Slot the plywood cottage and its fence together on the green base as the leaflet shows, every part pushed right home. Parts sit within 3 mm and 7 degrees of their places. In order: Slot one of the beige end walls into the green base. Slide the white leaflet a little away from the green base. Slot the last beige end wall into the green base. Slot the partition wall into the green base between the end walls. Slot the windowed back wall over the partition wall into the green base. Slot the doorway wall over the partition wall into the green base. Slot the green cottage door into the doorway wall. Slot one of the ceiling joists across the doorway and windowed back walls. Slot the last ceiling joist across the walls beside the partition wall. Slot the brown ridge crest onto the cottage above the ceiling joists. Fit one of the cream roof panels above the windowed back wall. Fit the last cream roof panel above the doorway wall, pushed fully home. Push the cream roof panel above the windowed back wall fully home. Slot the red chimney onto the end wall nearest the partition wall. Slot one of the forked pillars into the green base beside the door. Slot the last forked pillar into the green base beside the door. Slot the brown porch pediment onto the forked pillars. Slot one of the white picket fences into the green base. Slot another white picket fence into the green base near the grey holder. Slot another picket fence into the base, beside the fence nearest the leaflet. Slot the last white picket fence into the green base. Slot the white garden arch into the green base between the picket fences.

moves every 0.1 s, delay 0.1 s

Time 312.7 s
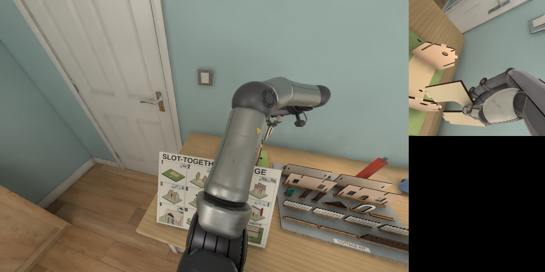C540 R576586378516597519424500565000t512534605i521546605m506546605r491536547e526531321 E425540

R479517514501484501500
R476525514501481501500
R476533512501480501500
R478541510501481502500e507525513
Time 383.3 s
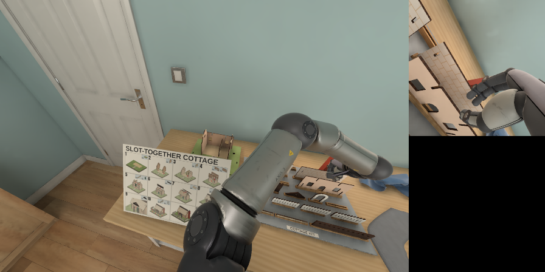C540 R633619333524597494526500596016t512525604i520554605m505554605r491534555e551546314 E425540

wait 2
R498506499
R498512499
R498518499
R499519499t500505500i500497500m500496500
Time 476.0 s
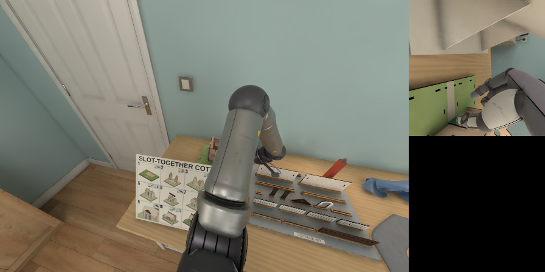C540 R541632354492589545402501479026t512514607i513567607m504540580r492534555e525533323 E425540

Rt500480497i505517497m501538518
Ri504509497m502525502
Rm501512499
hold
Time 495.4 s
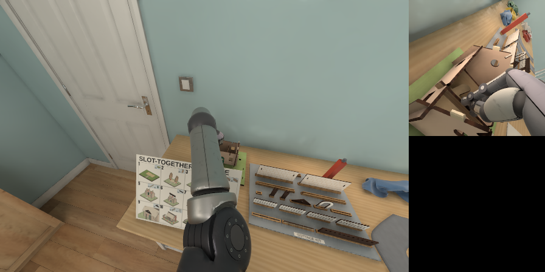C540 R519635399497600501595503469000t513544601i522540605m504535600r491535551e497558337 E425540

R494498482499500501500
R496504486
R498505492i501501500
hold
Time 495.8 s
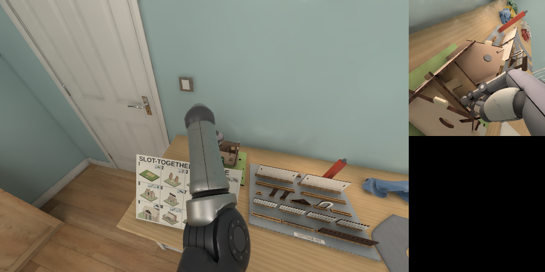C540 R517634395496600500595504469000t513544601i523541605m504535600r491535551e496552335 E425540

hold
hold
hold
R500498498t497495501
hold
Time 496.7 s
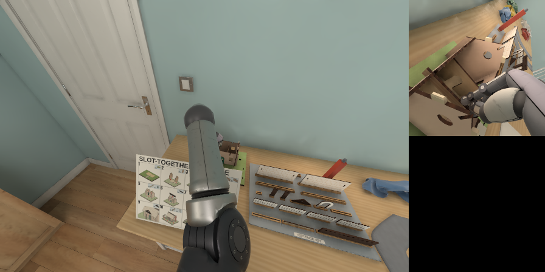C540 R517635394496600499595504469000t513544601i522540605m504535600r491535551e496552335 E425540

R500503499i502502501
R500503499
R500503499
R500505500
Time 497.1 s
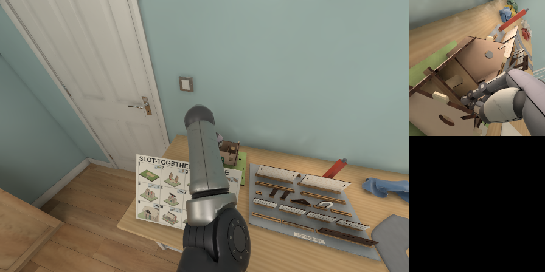C540 R517636394496600500595504469000t513544601i523541605m504535600r491535551e496553335 E425540

R499506500
R499507500
R499509500
R499510500
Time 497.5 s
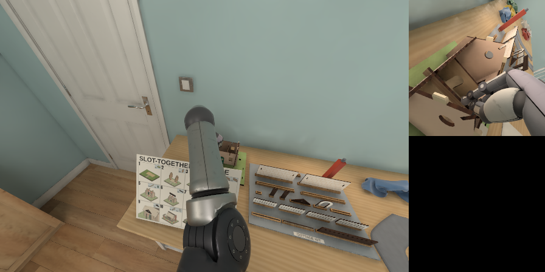C540 R517636395496600500595503469000t513544601i522540605m504535600r491535551e496553336 E425540

R499511500t496495501
R498512500
R498513500
R498514500
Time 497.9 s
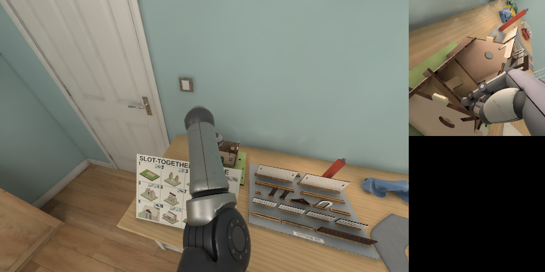C540 R517636395497600501595503469000t513543600i522539605m504535600r491535551e496554337 E425540

R498515501
R498516501i503504501
R498502501499500501500
hold
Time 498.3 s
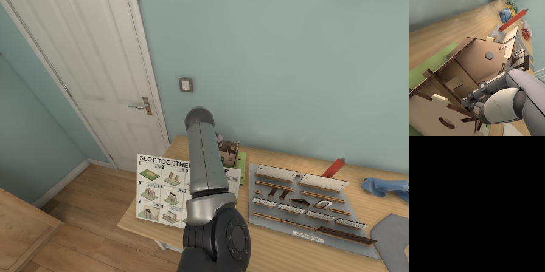C540 R517637396497600501595503469000t513543600i521538604m504535600r491535551e495555338 E425540

Rt495495501
Ri503503501
hold
hold
R498496499498499501500
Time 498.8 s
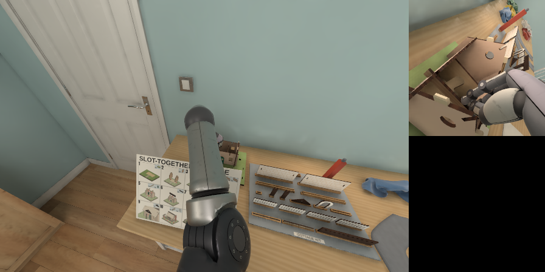C540 R517636395496600501595504469000t513543600i523541605m504535600r491535551e496553336 E425540

R498488499
R499478499499500500500
R501470498500501500500
R504466497500505500500
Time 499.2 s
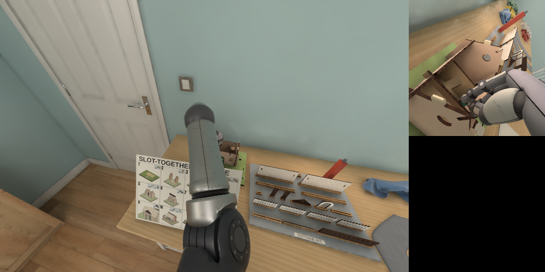C540 R517632394496600499595504470000t513543600i524543606m504535600r491535551e496551334 E425540

R508467496500511500500i501499500
R516472492500517499500
R524477487500521499500
R532481479499523499500t495491502i501503501m499509504r500499501
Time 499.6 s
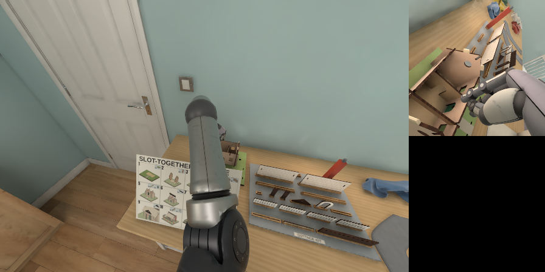C540 R521621393496600500590504457000t513543600i524543606m504535600r491535551e497546333 E425540

R537484474499524499500t495485503i502505501m499514505r500499503
R541487468499524499500t495480503i502510502m499518505r500499504
R543490464499524499500i499509502m499516504r500500504
R545492459499523499500t498490501i499506501m500509501
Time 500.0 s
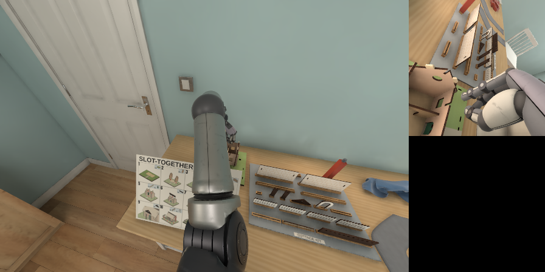C540 R533616384497600500575503434006t510529602i525548607m503548604r491534554e502542331 E425540

R546494454499523499500t501497500i499505500m501504500r500500501
R547495451499523498500t502500501i499502499m501501500
R546497449499523499500i499502499m501500500
R545500448499522499500i498500499
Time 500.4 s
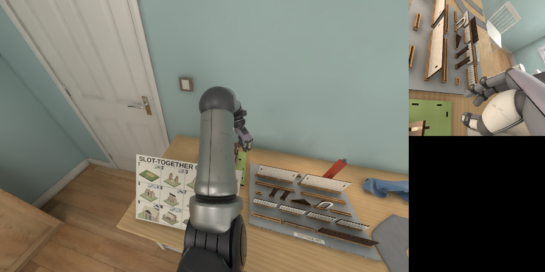C540 R550614369498600500554501416018t510524603i524554607m504554605r491534555e507536328 E425540

R544502447499521499500t501501501i498499499
R543504446499520499500i498499499m501500500
R542506445499519499500t501501500
R540508444499519499500t501501500
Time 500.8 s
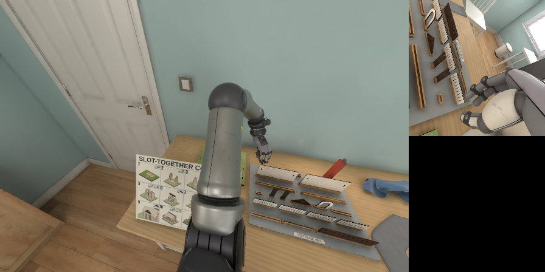C540 R565615351498600500531500405016t511525604i521553606m504554605r491534555e513533326 E425540

R539510444499518499500t502501500i499500499m501499500
R538513444499518499500
R537516444499517499500
R535520445499517499500
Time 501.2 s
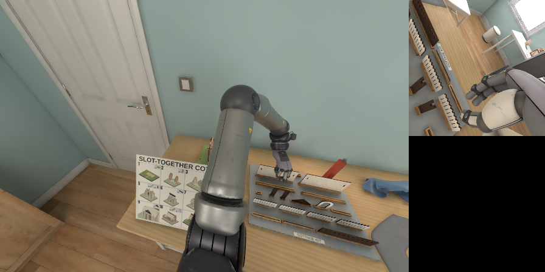C540 R579619332499600499509499400015t513526604i520553605m506553605r491534555e520534325 E425540

R533524446499516499500
R530529449500516499500
R527532453500514499500
R523535460499513499500
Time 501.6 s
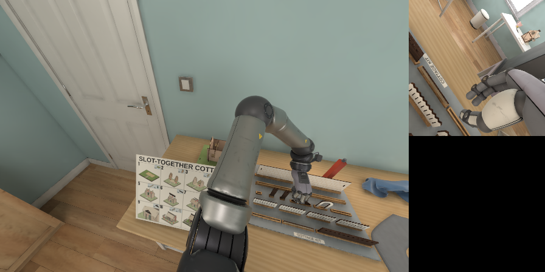C540 R591628314499600499489499401015t513526604i520553605m506553605r491534555e530541326 E425540

R518536467499511499500
R512536475499508499500
R508533482499506499500
R505528488
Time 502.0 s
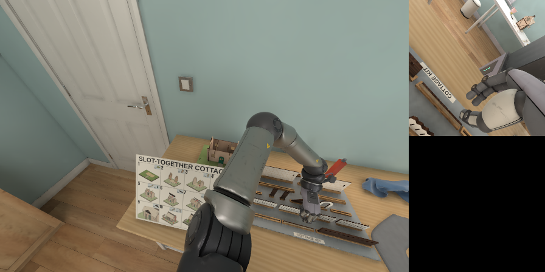C540 R597641303499600499477498403015t513526604i520553605m506553605r491534555e540552326 E425540

R502524493
R500519496
R500515497
R499509498
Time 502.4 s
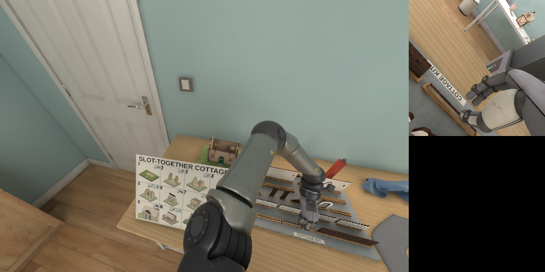C540 R598650301499600498475498403015t513526604i520553605m506553605r491534555e544559325 E425540

hold
hold
hold
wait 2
R499504499501500500500
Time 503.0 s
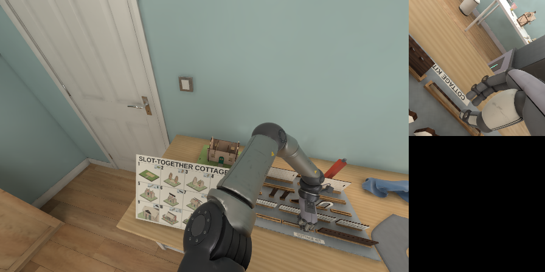C540 R598651301499600498475498403015t513526604i520553605m506553605r491534555e545560325 E425540

R498510499502501499500
R498514499
R498515500502501499500t500503500i500497500m500497500
R499513500t500504500m500496500
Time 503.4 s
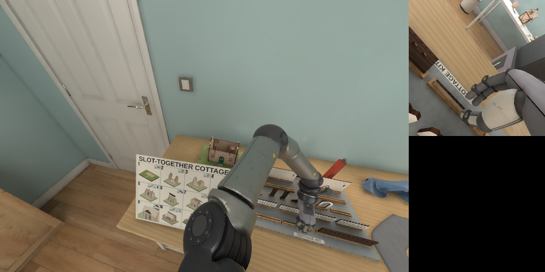C540 R598655300500600500474500403015t513526604i520553605m506553605r491534555e546561325 E425540

R499509500t500504500i500496500
R499505499t500504500i500496500m500496500
Rt500504500i500496500m500496500
Rt500504500i500496500m500496500
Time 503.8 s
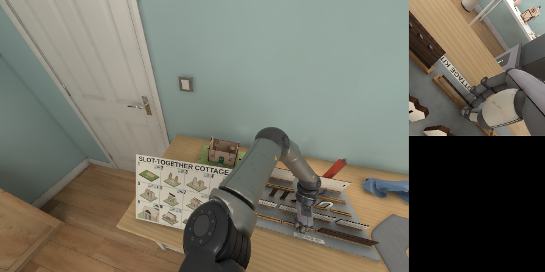C540 R598658301500600501474501403005t513530604i520548605m506548605r491534555e547563324 E425540

Rt500504500i500496500m500496500
Rt500499500i500496500m500501500
Rt500506498i499498499m499498499
Rt501512495i498496498m499496498r500500498
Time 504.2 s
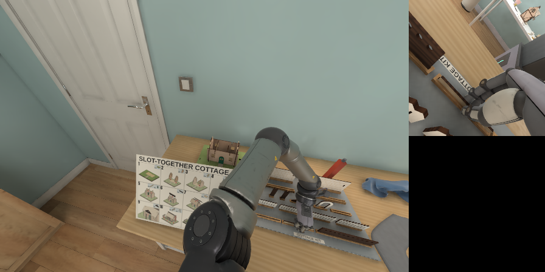C540 R598658301500600501474501403002t513531605i521545606m506546605r491534555e548563324 E425540

Rt502518492i498493496m499492496
Rt502516494r500500497
hold
Ri498492497r500500498
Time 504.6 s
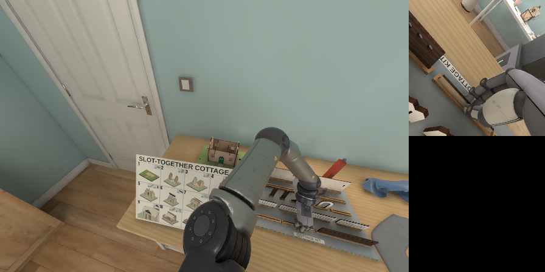C540 R598658301500600501474501403000t513534604i521546605m505546605r491534553e548563324 E425540

Rr500500498
Rr500500498
hold
Rr500501498
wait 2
R498493500r500501498
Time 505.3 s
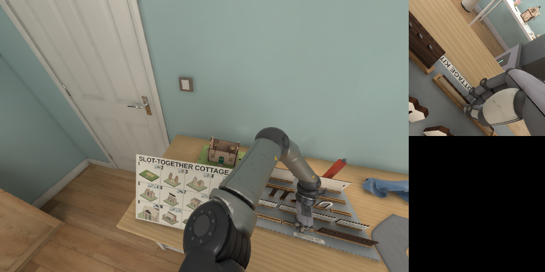C540 R598658301500600500474501403000t513534604i520546605m505546605r491535549e548563324 E425540

R498485501
R498476502500498500500
R497470505500496500500e485484507
R494466512499490500500e477480510
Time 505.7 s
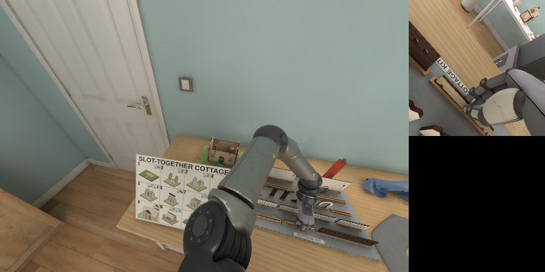C540 R598655301500600501474501403000t513534604i520546605m505546605r491536547e545561325 E425540

R489464521498485500500e471476511
R484465530497480501500
R480466536497478501500
R478468542497477500500
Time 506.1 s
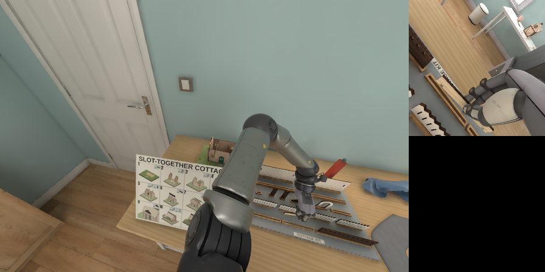C540 R595643307500600499489499401000t513534604i520546605m505546605r491536547e537553328 E425540

R476471545497476500500
R474473547497476500500
R472475547497476500500
R472476547497476499500
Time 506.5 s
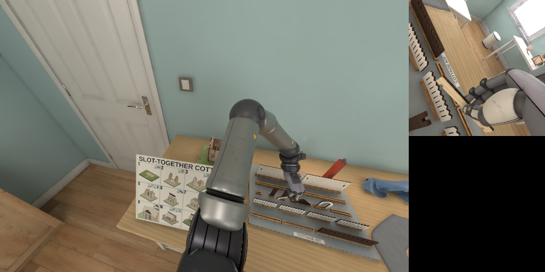C540 R588633322501600495517495402000t513534604i520546605m505546605r491536547e526543329 E425540

R471478547497476499500
R470479548498476499500
R469480548498476499500
R468480548498476498500
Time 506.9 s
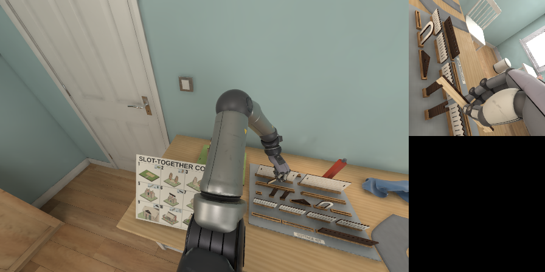C540 R578625338504600492545491411000t513534604i520546605m505546605r491536547e517537328 E425540

R468481548498476498500
R467482548498476498500
R466484547498476498500
R465485547498476498500
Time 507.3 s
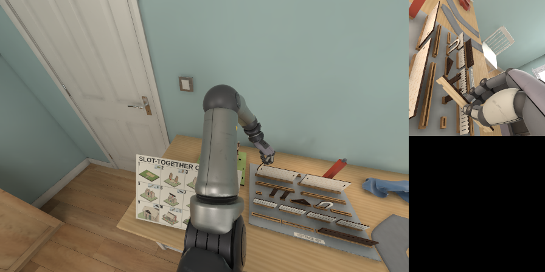C540 R568619355509599491568487428000t513534604i520546605m505546605r491536547e509534327 E425540

R464487547498476498500
R462489548499476498500
R461492548499476498500
R461497546499478498500
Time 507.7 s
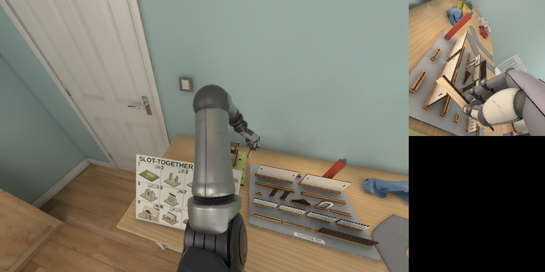C540 R556614372514599491585483450000t513534604i520546605m505546605r491536547e503535327 E425540

R462502542500482498500
R466510536500488499500t501514494i497491496
R472517528
R481523519
